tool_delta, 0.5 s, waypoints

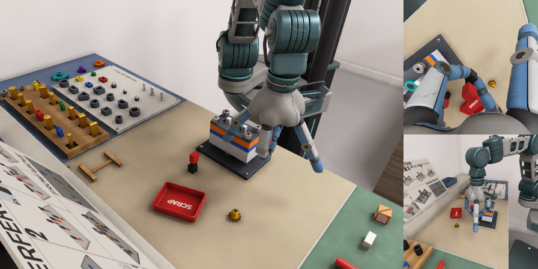R 158 428 521, 0 100 0, -49 0 -87, 10, tips 0 -13 156, 108 0 151, 0 16 157, -97 0 156. Base. Camera 537, 2 60 80, 100 -3 0

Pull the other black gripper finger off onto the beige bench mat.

R502502578499500486490t500526483i500500500m500459467r499500500 B500500500
